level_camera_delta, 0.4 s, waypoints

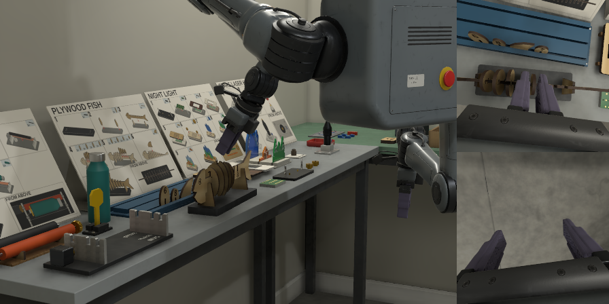R 497 509 2099, -4 100 8, 28 -6 96, 94. L -13 313 1969, -46 85 25, 47 0 88, 15. Base. Camera 1321, 0 16 99, 100 1 0

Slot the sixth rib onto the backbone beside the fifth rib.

R499500499 L453487476498552499502 B500500500
